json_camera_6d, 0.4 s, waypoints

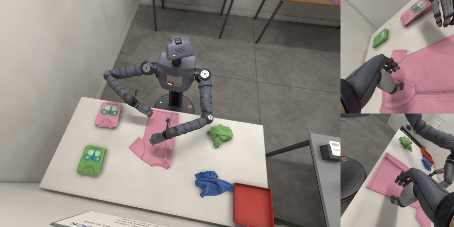R -193 -12 1320, 7 44 90, 96 22 -18, 41, tips 15 19 124, 21 75 125, 4 75 125, -13 76 122, -28 77 109. L -98 201 1213, -1 42 91, 100 -5 3, 41, tips 15 -19 124, 21 -75 125, 4 -75 125, -13 -76 122, -28 -77 109. Base. Camera 1298, 1 -42 -91
{"right": {"position": [-0.193, -0.012, 1.320], "rotation": [0.279, -0.870, 0.406, 0.958, 0.222, -0.182], "gripper": 0.041, "thumb": [0.015, 0.019, 0.124], "index": [0.021, 0.075, 0.125], "middle": [0.004, 0.075, 0.125], "ring": [-0.013, 0.076, 0.122], "little": [-0.028, 0.077, 0.109]}, "left": {"position": [-0.098, 0.201, 1.213], "rotation": [-0.062, -0.904, 0.422, 0.998, -0.054, 0.031], "gripper": 0.041, "thumb": [0.015, -0.019, 0.124], "index": [0.021, -0.075, 0.125], "middle": [0.004, -0.075, 0.125], "ring": [-0.013, -0.076, 0.122], "little": [-0.028, -0.077, 0.109]}, "base": [0.000, 0.000, 0.000]}

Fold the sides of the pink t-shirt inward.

{"right": {"position": [-0.287, 0.047, 1.293], "rotation": [0.338, -0.853, 0.398, 0.940, 0.287, -0.185], "gripper": 0.040, "thumb": [0.015, 0.020, 0.124], "index": [0.021, 0.074, 0.125], "middle": [0.004, 0.075, 0.125], "ring": [-0.013, 0.075, 0.122], "little": [-0.028, 0.077, 0.109]}, "left": {"position": [-0.063, 0.135, 1.244], "rotation": [0.027, -0.909, 0.415, 1.000, 0.026, -0.010], "gripper": 0.041, "thumb": [0.015, -0.020, 0.124], "index": [0.021, -0.076, 0.125], "middle": [0.004, -0.075, 0.125], "ring": [-0.013, -0.075, 0.122], "little": [-0.028, -0.076, 0.109]}, "base": [0.000, 0.000, 0.000]}
